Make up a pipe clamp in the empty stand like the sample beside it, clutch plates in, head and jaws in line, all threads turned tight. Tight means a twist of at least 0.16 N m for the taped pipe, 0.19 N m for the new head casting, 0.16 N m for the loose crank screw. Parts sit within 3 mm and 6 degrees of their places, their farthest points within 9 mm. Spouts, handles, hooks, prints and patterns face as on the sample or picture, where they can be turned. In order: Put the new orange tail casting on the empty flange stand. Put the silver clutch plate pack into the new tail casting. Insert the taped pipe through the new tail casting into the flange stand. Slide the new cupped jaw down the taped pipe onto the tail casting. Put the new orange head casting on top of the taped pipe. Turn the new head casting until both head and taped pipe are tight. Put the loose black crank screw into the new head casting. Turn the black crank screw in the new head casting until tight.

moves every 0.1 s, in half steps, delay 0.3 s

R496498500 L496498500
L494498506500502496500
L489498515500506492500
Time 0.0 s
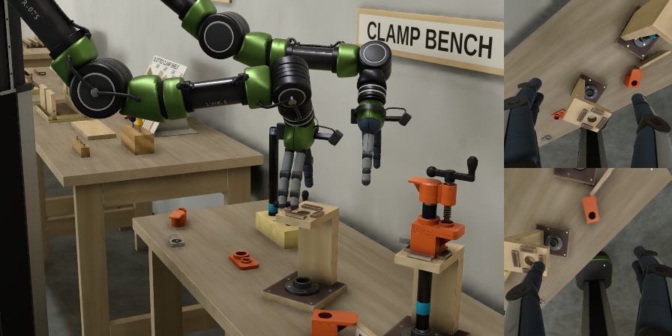C515 R524612615500600500467500406126t500425646i512574647m488574647e431559603 L564612655501600499477499403126t500575645i512426647m488426647e484543693

L478496529499512484500
L469494542499518478500
R498498500 L461494554498524472500
L454494561500528468500
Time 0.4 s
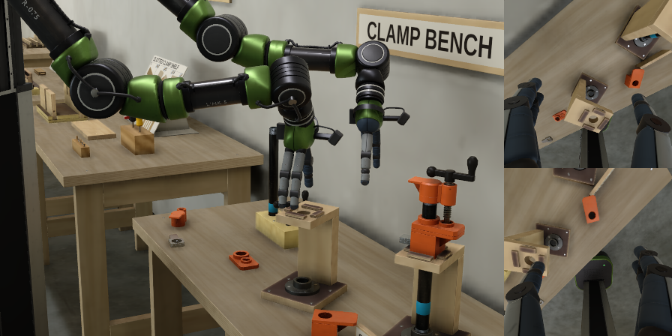C515 R524612615500600500467500406126t500425646i512574647m488574647e431559603 L564612656503600499475499403126t500575645i512426647m488426647e483545693

L450494567500530466500
L448492573500530464500
L448492573502530466500
L450492569502528470500
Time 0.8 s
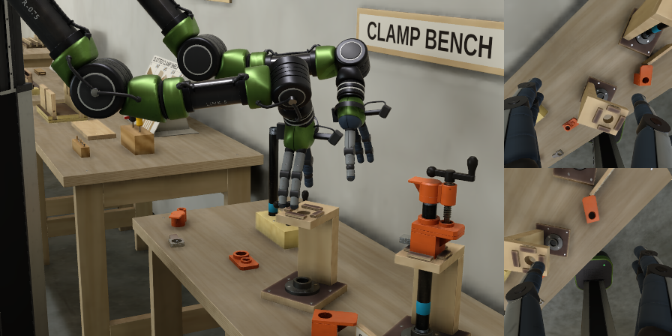C515 R524612615500600500467500406126t500425646i512574647m488574647e431559603 L558611666520598496462504408126t500575645i512426647m488426647e468559700

L457494558504524474500
L465494546503520480500
L476496531503514486500
L485496517
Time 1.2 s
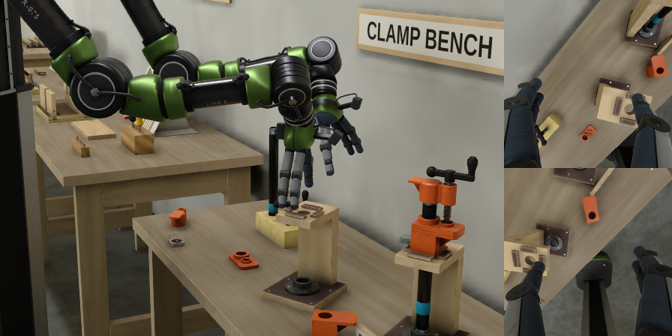C515 R524612615500600500467500406126t500425646i512574647m488574647e431559603 L551610675535593493450512414126t500575645i512426647m488426647e457567704

hold
hold
hold
hold
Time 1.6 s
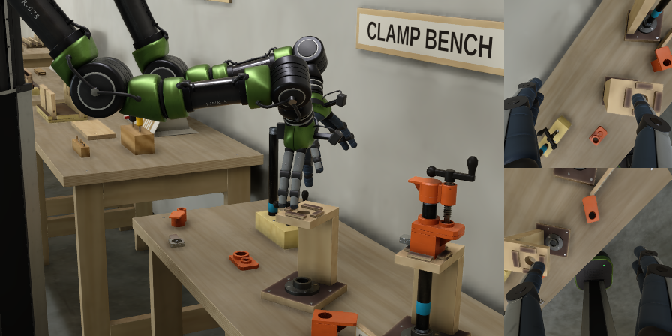C515 R524612615500600500467500406126t500425646i512574647m488574647e431559603 L548610680541591491445517418126t500575645i512426647m488426647e449570707

hold
hold
L496498500
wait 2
B500500501
B502500507
B506501517
B511502530
B515502541
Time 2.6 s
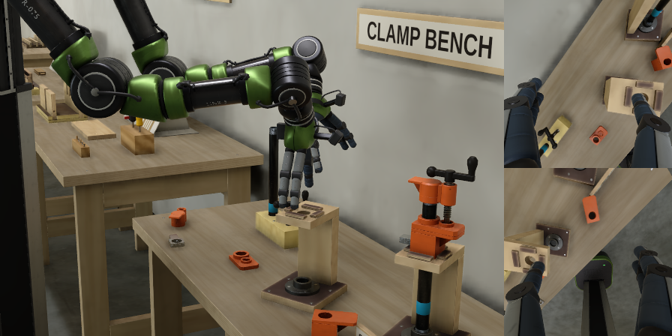C515 R524612615500600500467500406126t500425646i512574647m488574647e431559603 L548610681541591491445517418126t500575645i512426647m488426647e449570707

B518503552
B521503560
B523504568
B525505574
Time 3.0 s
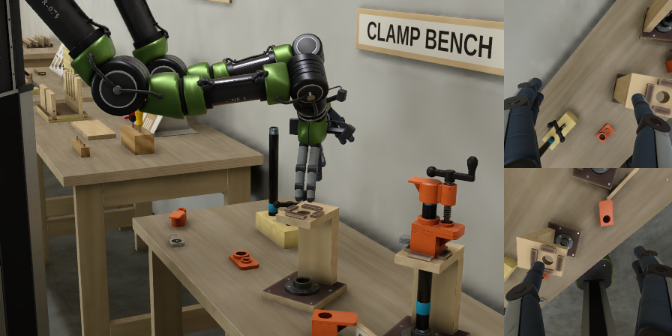C515 R535612632500600500478500402126t500425646i512574647m488574647e444559609 L550610700542591496455517412126t500575645i512426647m488426647e449570714

B526506578
B527505580
B527505580
B527505579
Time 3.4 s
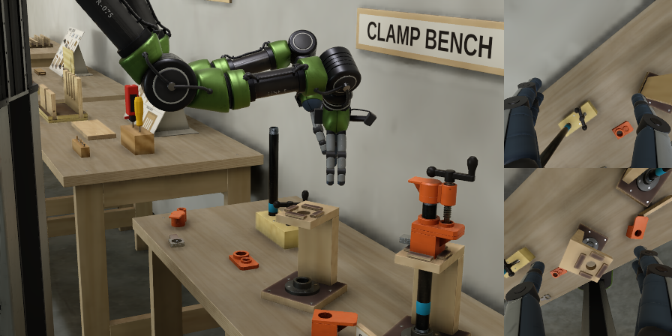C515 R548612665500600500499500400126t500425646i512574647m488574647e465559624 L550610734542591505475517405126t500575645i512426647m488426647e448570727

B526505575
B524504570
B521504563
B518503554
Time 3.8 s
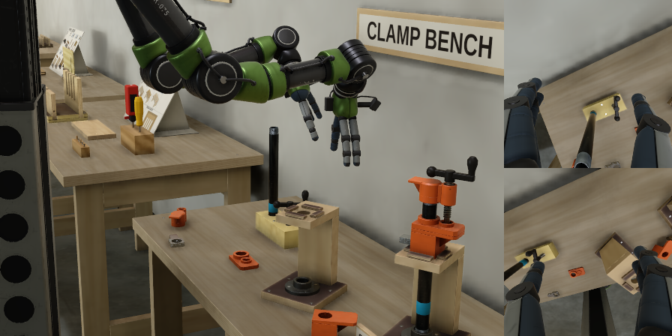C515 R556612703500600500522500403126t500425646i512574647m488574647e483559644 L541610771539591515497517401126t500575645i512426647m488426647e443570741

B515503544
B511502533
B507501522
B503500510
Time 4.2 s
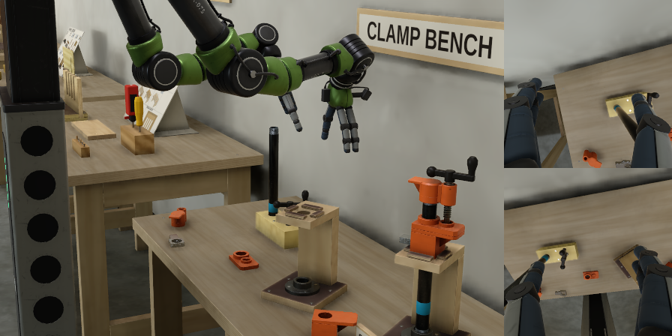C515 R555612729500600500537500407126t500425646i512574647m488574647e492559657 L530610794537591520512517402126t500575645i512426647m488426647e438570748

hold
hold
R507506480t500507500i500493500m500493500 L482510493504504500500t500492500i500508500m500508500 B500500500
R520516463500504498500t500512500i500488500m500488500 L467526488508510502500t500488500i500512500m500512500
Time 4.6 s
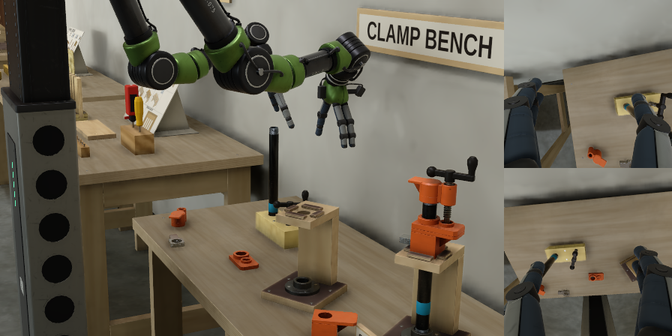C515 R554612738500600500542500409126t500425646i512574647m488574647e495559665 L525610801536591522517517403126t500575645i512426647m488426647e436570752

R536528434500506496500t500511500i500489500m500489500 L441546480512520507500t500489500i500511500m500511500
R545538411502508496500t500511499i500490499m500490499 L423558473516528509500t500489500i500511500m500511500
R551544391502510496500t500511500i500489500m500489500 L406568466519534511500t500489500i500511500m500511500
R551548379502512496500t500511500i500489500m500489500 L394574460519536511500t500489500i500511500m500511500
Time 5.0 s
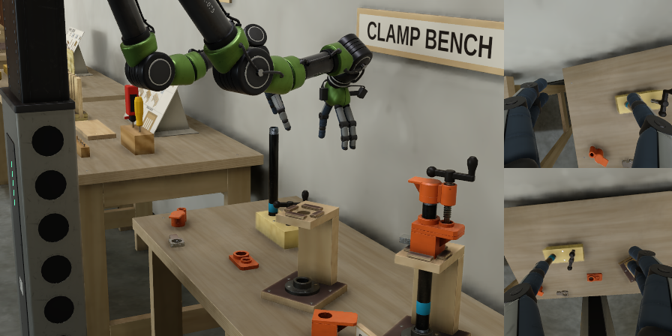C515 R556614733501600500540500408110t500436646i512563647m488563647e495560663 L521613800536590523513520403110t500564646i512437647m488437647e433572749

R548550373502514494500t500512500i500488500m500488500 L388576457519538511500t500489500i500511500m500511500
R544552368500514494500t500511500i500489500m500489500 L386574457519540513500t500489500i500511500m500511500
R538552368500514494500t500511500i500489500m500489500 L384572457519540515500t500489500i500511500m500511500
R534552366500514494500t500504500i500497500m500497500 L382570459517540515500t500489500i500511500m500511500
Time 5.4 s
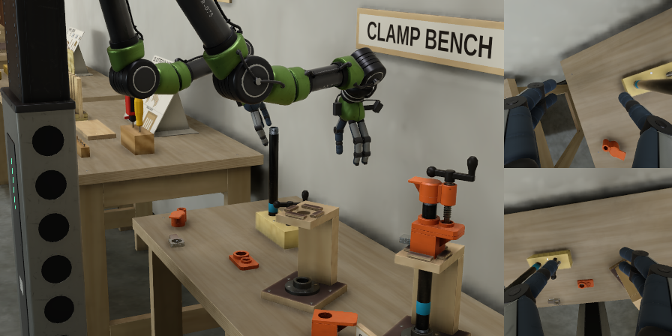C515 R565622716503600501535500406085t500448646i512550647m488550647e495563654 L506625795535590526493530405085t500552646i512449647m488449647e422576741

R526552365500514494500t500515498i500488499m500488499 L388564459515538515500t500489500i500512500m500512500
R520552363500516494500t500504500i500497500m500497500 L396556462513534515500t500488500i500512500m500512500
R512550360500516494500t500516497i500487498m500487498 L414544467511528513500t500488500i500512500m500512500
R506550360500516494500t500496500i500502500m500502500 L433534476509522511500t500495499i500504499m500504499
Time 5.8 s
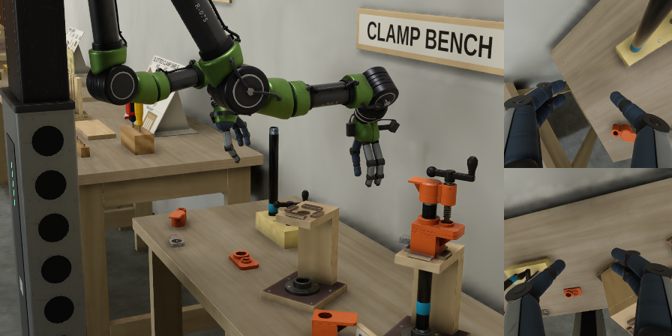C515 R570629698505600502529500404068t500457646i512542647m488542647e493566647 L490635789534590527473537411062t500540646i512461647m488461647e413577733

R496550362500516494500 L459520486506514506500t500485495i500512497m500512497
R490550361500516494500t500491501 L478510493t500497499i500502499m500502499
R484550363500516494500 Lt500487497i500510498m500510498
R476548362498516494500 Lt500503502i500499501m500499501
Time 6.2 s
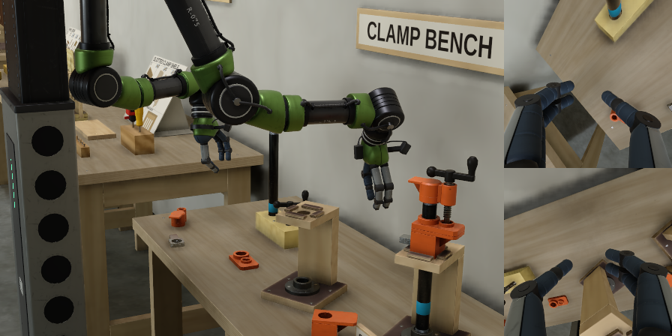C515 R573637676508600502520500402051t500466644i512535646m488535646e489569638 L477642784533590527457540419040t500529645i512472646m488472646e404577725

R468548364498518494500 Lt500494499i500505499m500505499
R460548365498518494500 Lt500506502i500497501m500497501
R450548369500518494500 Li500497501m500497501
R443546372500518494500
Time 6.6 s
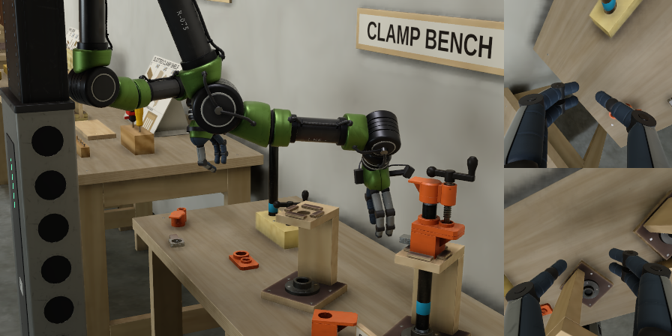C515 R571645655512599502512500401062t500460645i512539646m488539646e483572631 L476643783533591527455540420025t500521644i512478645m488478645e402577724

R435546376498520492500
R429544380498520492500
R419544385498520492500
R412542391498522492500
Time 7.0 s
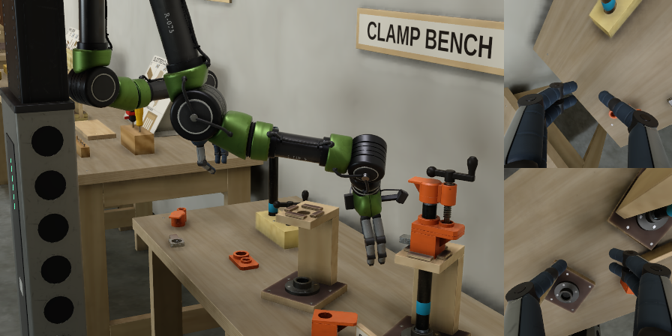C515 R564653634515599501502501400062t500460645i512539646m488539646e474575626 L476643783532591527455540420032t500525645i512476646m488476646e402577724

R408540402498522494500
R409538414496520494500
R422530433496516494500
R439522452496512496500
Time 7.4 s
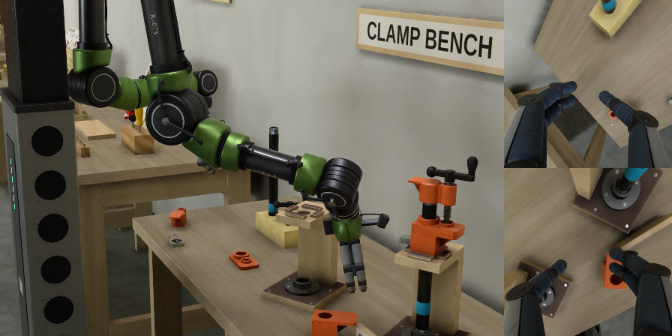C515 R552660615519598499490501400062t500460645i512539646m488539646e464577625 L476643783532591527455540420032t500525645i512476646m488476646e403577724

R462512472498508498500
R479506487
hold
hold
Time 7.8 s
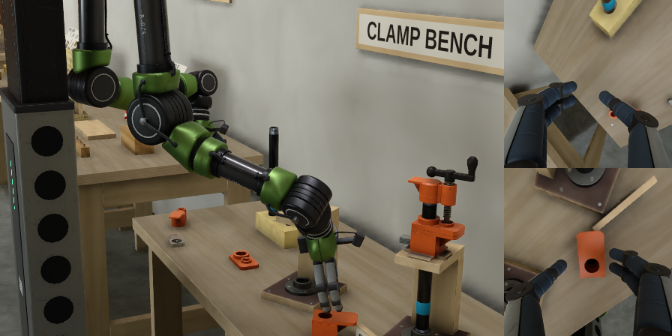C515 R540665604522597496481500402062t500460645i512539646m488539646e454577627 L476643783532591527455540420032t500525645i512476646m488476646e403577724

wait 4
R496498500 L496500502
hold
hold
hold
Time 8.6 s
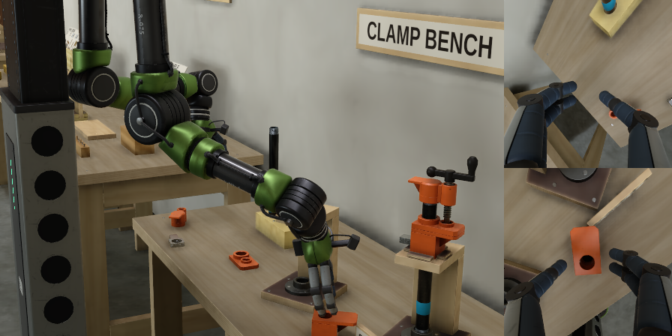C515 R539665604522597496480500402062t500460645i512539646m488539646e454577628 L476643783532591527455540420032t500525645i512476646m488476646e403577724

hold
R498516500
R498532502
R496548502
R496554504
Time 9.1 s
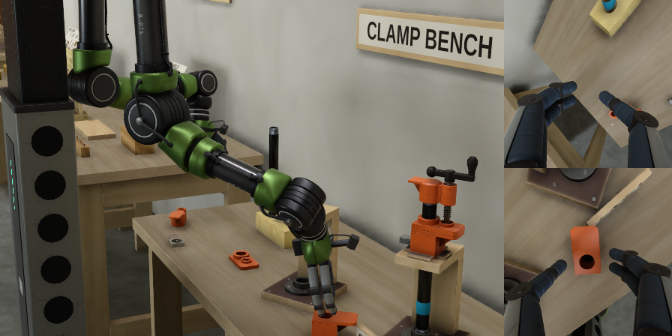C515 R538665604522597496480500402062t500460645i512539646m488539646e453577628 L475643784532591527455540420032t500525645i512476646m488476646e403577724

R496552502500502498500
R496544504
R496530502
hold
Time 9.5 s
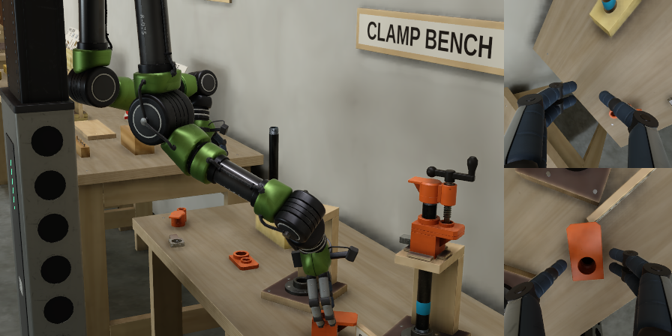C515 R538672604522597496480500402062t500460645i512539646m488539646e456577627 L475643784532591527455540420032t500525645i512476646m488476646e403577724

hold
hold
hold
Rt500504500i500496500m500496500
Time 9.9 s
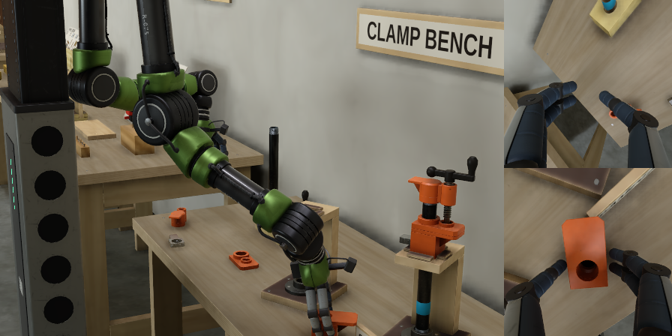C515 R538677605523597495480500402062t500460645i512539646m488539646e458577625 L476643784532591527455540420032t500525645i512476646m488476646e403577724

Rt500512500i500488500m500488500
Rt500512500i500488500m500488500
Rt500501500i500499500m500499500
Rt500508498i500495499m500495499
Rt500521493i500486496m500485496
Rt500532487i500476492m500476492
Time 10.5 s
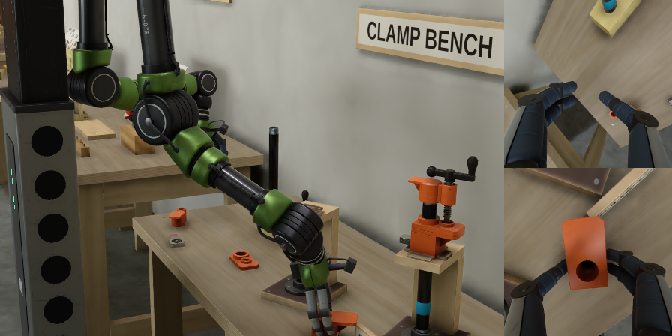C515 R538677605523597495480500402048t500466646i512532647m488532647e458577625 L475643784532591527455540420032t500525645i512476646m488476646e403577724

Rt500531488
R498496500t500532488i500474492m500474492
R498486500500500500500
R500476500
R500464498
R500456498
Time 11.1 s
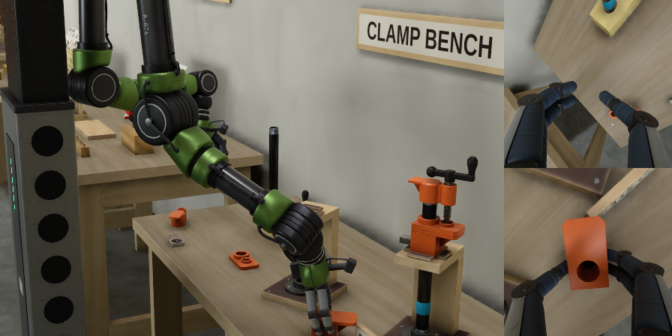C515 R538678605522597495480500402043t500470644i512530646m488530646e458577625 L476643784532591527455540420032t500525645i512476646m488476646e403577724

R498464500
R498470502
R496482502
hold
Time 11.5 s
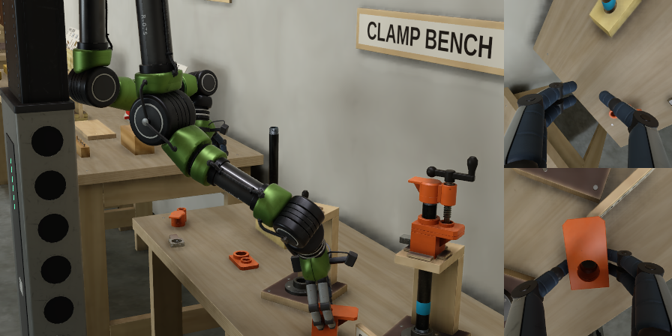C515 R538673604522597495480500402044t500470644i512530646m488530646e456577626 L476643783532591527455540420032t500525645i512476646m488476646e403577724

hold
hold
R503478510500504498500
R509458525498506498500
R514432541498512496500
